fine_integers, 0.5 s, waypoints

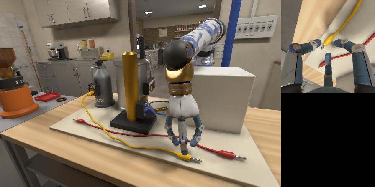R 733 -7 842, 14 16 -98, -98 -13 -16, 36, tips 0 -27 147, 22 13 146, -22 13 147. Base. Camera 1056 20 1114, -84 -42 -34, -43 90 -4
73257,-730,84245,-22128,19141,-28,3622,0,-2704,14688,2212,1282,14648,-2194,1344,14662,0,0,0

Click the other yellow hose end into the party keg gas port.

73049,-832,83354,-21765,19568,-79,3686,0,-2647,14672,2227,1299,14616,-2205,1330,14629,3,18,1
